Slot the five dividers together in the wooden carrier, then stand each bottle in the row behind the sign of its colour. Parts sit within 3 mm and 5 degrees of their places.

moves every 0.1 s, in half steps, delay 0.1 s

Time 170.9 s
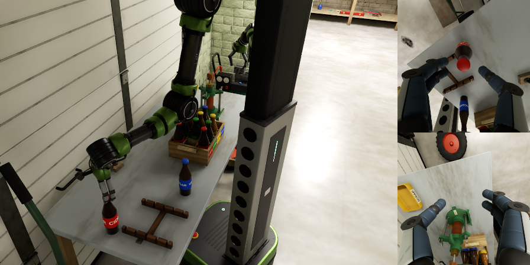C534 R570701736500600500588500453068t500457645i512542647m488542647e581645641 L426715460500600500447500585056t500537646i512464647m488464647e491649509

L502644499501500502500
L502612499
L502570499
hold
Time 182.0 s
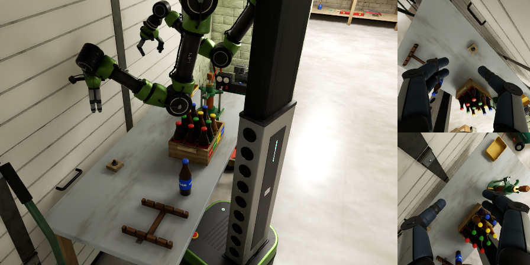C534 R445650640496593536588486545068t500457645i512542647m488542647e536640615 L404660523495600502466496594054t500536646i512465647m488465647e485649521

R476554321488476502500 L431496344498462494500
R487558321488476502500 L437496342498464494500
R496558322487476500500 L443496340498466494500
R507560323487476500500 L447494340498470494500
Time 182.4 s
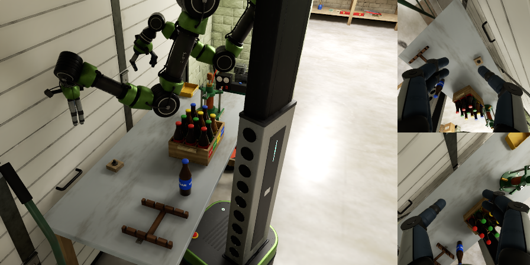C534 R441659612491595530582490556068t500457645i512542647m488542647e538642607 L393660499498600501448498586054t500536646i512465647m488465647e473645512

R517562323487478499500 L456494354499474496500
R526566324487478499500 L465494377497478499500
R536566327487478499500 L480496411497484499500
R548568331486478497500 L490496450
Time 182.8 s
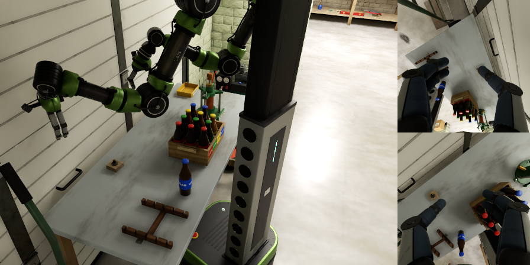C534 R443669584489597523575493566068t500457645i512542647m488542647e542643600 L386659478500600501438500578054t500536646i512465647m488465647e465639503

R558568335486478497500
R568570338487478494500
R576572344487478494500
R586574346487480494500
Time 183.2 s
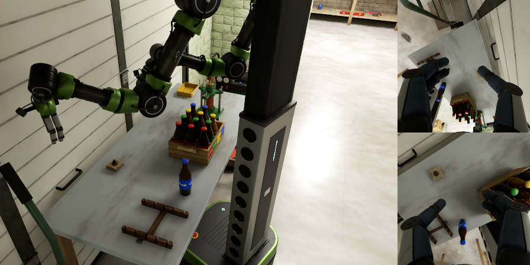C534 R452680559489598515566495575068t500457645i512542647m488542647e548645595 L385659475501600500436500577054t500536646i512465647m488465647e464638502

R594576352486480492500
R603578359488480492500 L504498499
R611578367488480492500
R618578375488480492500
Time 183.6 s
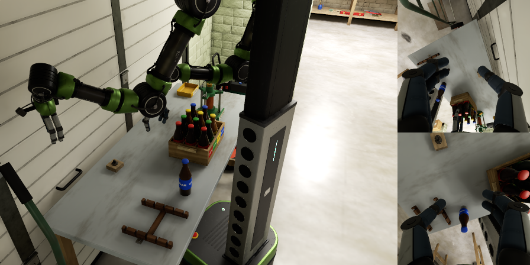C534 R466692536492599508558498582068t500457645i512542647m488542647e554646592 L385659475500600500436500577054t500536646i512465647m488465647e464638502

R624578386489482489500
R626576398489482489500
R619568413490484491500
R605558431493488492500
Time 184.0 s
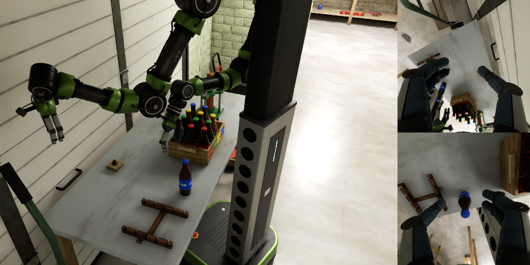C534 R485704519497600503549499587068t500457645i512542647m488542647e560648591 L385659475500600500436500577054t500536646i512465647m488465647e464638502

R578542452493492494500
hold
hold
R509502497499498498500
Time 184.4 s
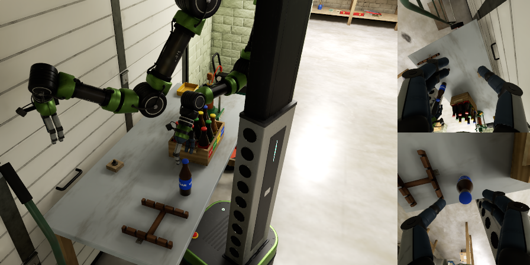C534 R494710513500600500546500589068t500457645i512542647m488542647e562648591 L385659475500600500436500577054t500536646i512465647m488465647e464638502

R504500500
hold
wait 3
L505496502
R503500503 L506496504
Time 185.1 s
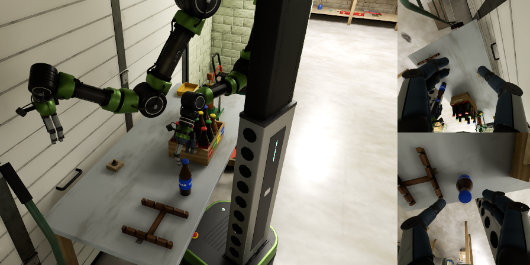C534 R495710513500600500546500589068t500457645i512542647m488542647e562648591 L385659475500600500436500577054t500536646i512465647m488465647e464638502

hold
hold
hold
hold
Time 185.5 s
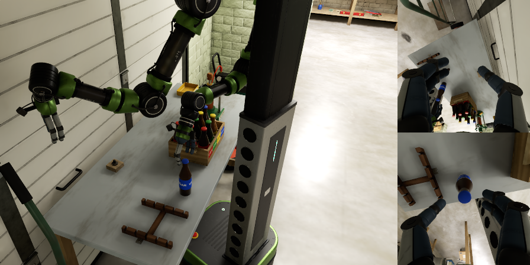C534 R495710513500600500546500589068t500457645i512542647m488542647e562648591 L386659476500600500436500577054t500536646i512465647m488465647e465639502

R504544499t500505500i500495500m500495500
R506592498
R506634500499500503500t500505500
R504642500499500503500t500505500i500495500m500495500
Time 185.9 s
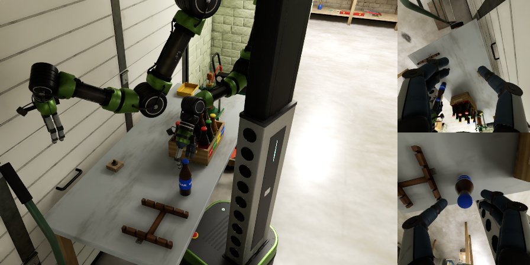C534 R495721513500600501546499589060t500461645i512538647m488538647e561648590 L386659476500600500436500577054t500536646i512465647m488465647e465639502

R505612502t500505500i500495500m500495500
R503572501t500505500i500495500m500495500
Rt500505500i500495500m500495500
R503512501t500505500i500494500m500494500
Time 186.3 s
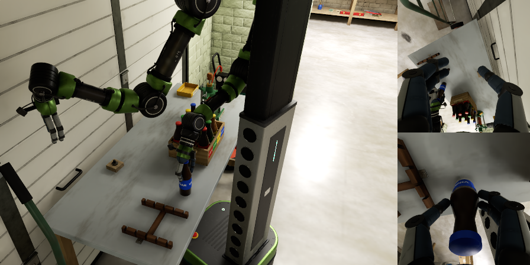C534 R495735513500600500546500589050t500467646i512534647m488534647e559646587 L385659476500600500436500577054t500536646i512465647m488465647e465639502

Rt500504499i500496499m500496499
Rt500514496i500489497m500488497
Rt500524492i500481495m500481495
R502498499t500527490i500479494m500479494
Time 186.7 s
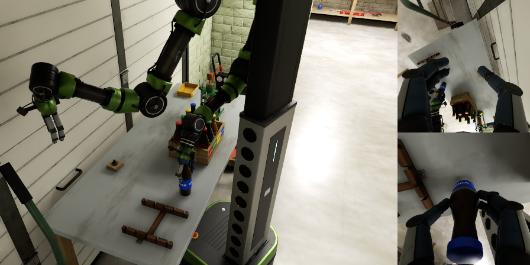C534 R495735513499600500546500589047t500468645i512532646m488532646e559646587 L386659476500600500436500577054t500536646i512465647m488465647e465639502

R503486501t500527491i500479495m500478495
R503470501m500478494
R503448501500502500500i500478494
R502428499500504500500
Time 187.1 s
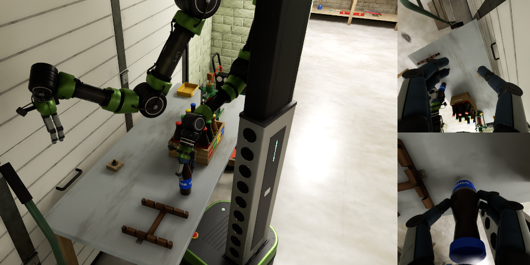C534 R495733513500600500546500589046t500469644i512532646m488532646e560647588 L385659475500600500436500577054t500536646i512465647m488465647e465639502

R502400499500506500500
R503378501500508500500
R503354501500510500500
R502342506500512500500
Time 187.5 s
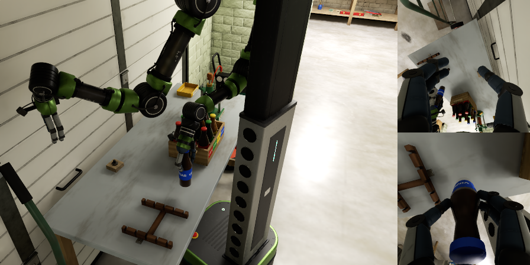C534 R495716513500600500549500587046t500469644i512532646m488532646e563648591 L386659476500600500436500577054t500536646i512465647m488465647e465639502

R500344513500514500500
R499354522500514500500
R498380539500514500500
R496406559502514499500
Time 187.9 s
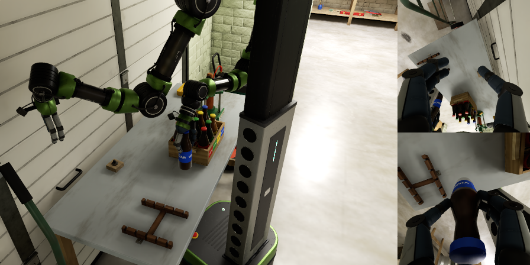C534 R495694515499600499555501583046t500469644i512532646m488532646e564649593 L386659476500600500436500577054t500536646i512465647m488465647e465639502

R502436587502514499500
R510458612502514499500
R523476637500516500500
R534484654500518500500
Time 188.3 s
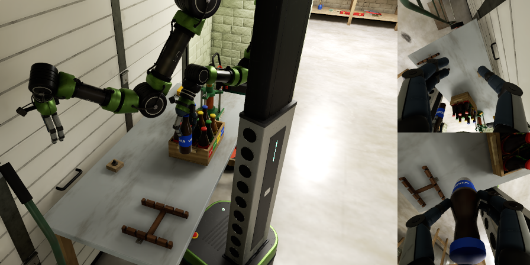C534 R495686531500600500561500579046t500469644i512532646m488532646e570650600 L385659476501600500436500577054t500536646i512465647m488465647e465639502

R543488661500520500500
R549490665502520499500
R553492664502520499500
R556492663502520499500
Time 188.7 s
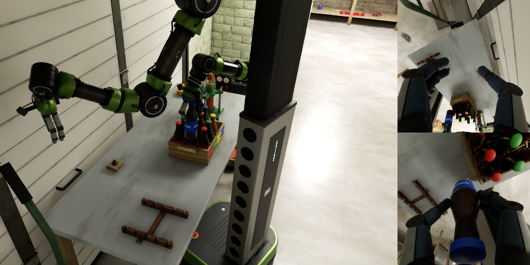C534 R502684556500600499569501572046t500469644i512532646m488532646e586651612 L386659476500600500436500577054t500536646i512465647m488465647e465638502

R558492662503520501500
R561492663503518501500
R564492662503518501500
R568494660502516499500
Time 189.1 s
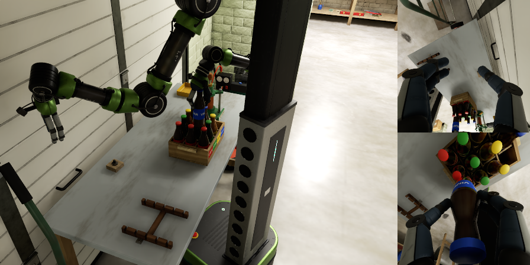C534 R511684581500600500576501565046t500469644i512532646m488532646e606647616 L386659476500600500436500577054t500536646i512465647m488465647e465638502

R572494653502516499500
R573496644502514499500
R573498627502512499500
R570502608502512499500
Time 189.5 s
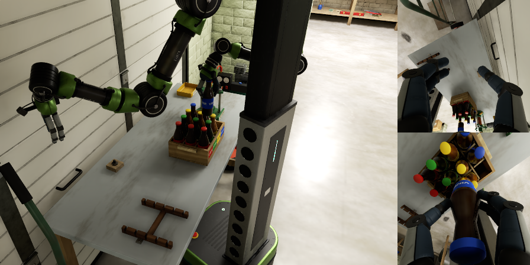C534 R522683604500600500581500558046t500469644i512532646m488532646e620641602 L386659476500600500436500577054t500536646i512465647m488465647e465638502

R566512584
R558528564502508499500
R545554545502508499500
R531578531500508500500
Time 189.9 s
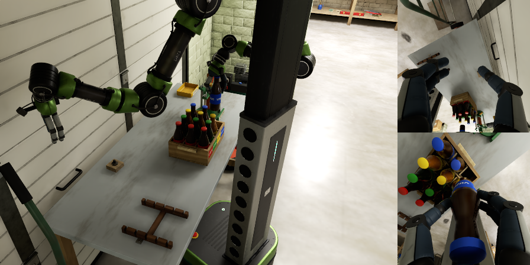C534 R531687615500600500584500554046t500469644i512532646m488532646e622638586 L386659475500600500436500577054t500536646i512465647m488465647e465638502

R516598520500508500500
R507604512500508500500
R502596506
R501578502501504502500
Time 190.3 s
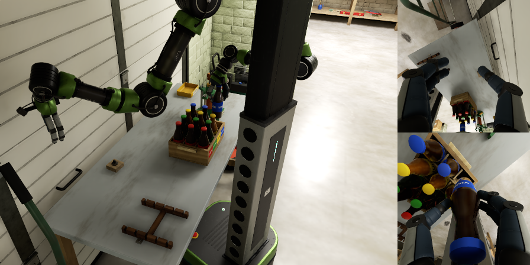C534 R532702618500600500586500551046t500469644i512532646m488532646e621637582 L386659476500600500436500577054t500536646i512465647m488465647e465638502

R502550499
R502526499501502502500
hold
hold
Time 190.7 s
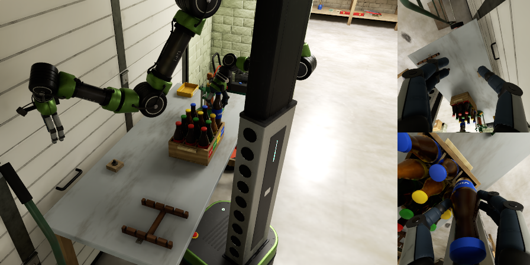C534 R532709617500600500587500550046t500469644i512532646m488532646e621638583 L386659476500600500436500577054t500536646i512465647m488465647e465638502

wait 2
R503504501501500497500
R501518502500500496500
R501548502
R501578502
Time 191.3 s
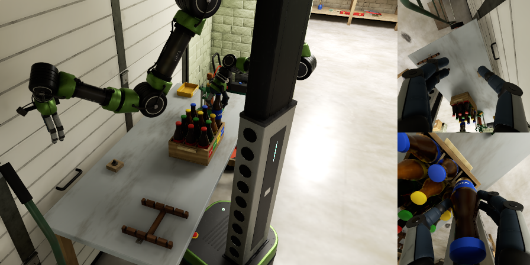C534 R532711618501600500587499550046t500469644i512532646m488532646e620638584 L386659476500600500436500577054t500536646i512465647m488465647e465638502

R503600501
R503608501
R503592501
R502570499
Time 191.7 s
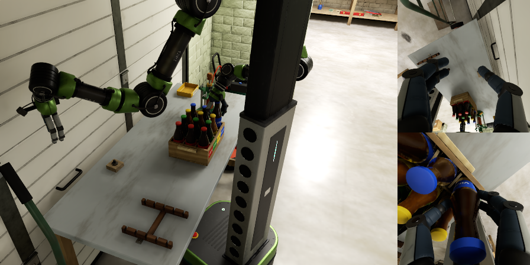C534 R532726618502600500587498550046t500469644i512532646m488532646e616641586 L386659476500600500436500577054t500536646i512465647m488465647e465638502

R502538499
R504518499
hold
hold
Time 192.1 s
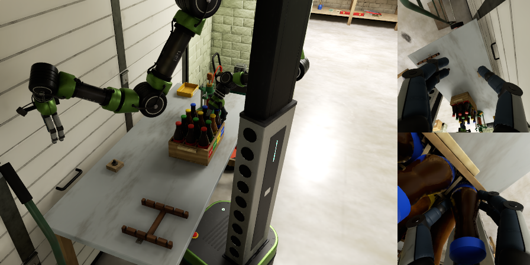C534 R532733618502600500587498550046t500469644i512532646m488532646e615642587 L386659476500600500436500577054t500536646i512465647m488465647e465638502

hold
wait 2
R503500501500502500500t500513497i500488498m500488498
Rt500499500i500499500m500499500
Rt500499500i500501500m500501500
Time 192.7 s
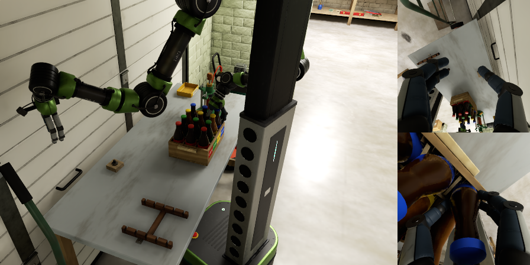C534 R532733618502600500587498549047t500468645i512532647m488533647e615641587 L386659476500600500436500577054t500536646i512465647m488465647e465638502

R500496500t500498500i500503500m500502500
R502482499i500502500m500502500
R502460499
R503424501
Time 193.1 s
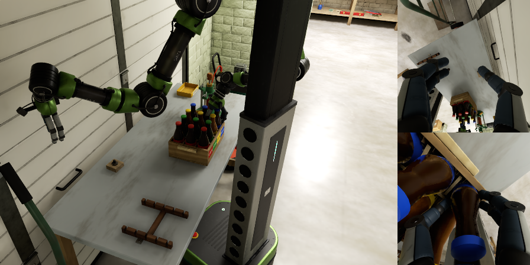C534 R532731618502600500587498549052t500467645i512535647m488535647e616641587 L386659476500600500436500577054t500536646i512465647m488465647e465638502

R504390500t500499500m500499500
R508358499t500498501
R514342497
R524346495
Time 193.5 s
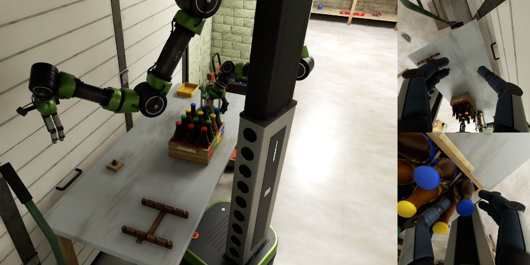C534 R532712617501600500587499549053t500465645i512535647m488535647e620638584 L386659476500600500436500577054t500536646i512465647m488465647e465638502

R536364493t500499500
R548400493
R556434490
R546466491
